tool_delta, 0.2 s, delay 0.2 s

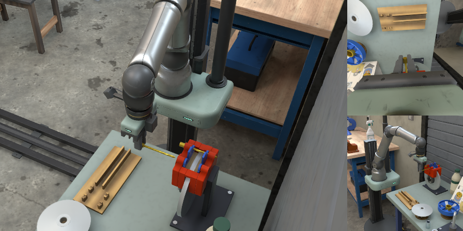R -54 860 720, 0 100 0, 42 0 91, 11. Camera 1096, 3 72 69, 100 -4 0

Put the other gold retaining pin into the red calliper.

R486500500500500500489
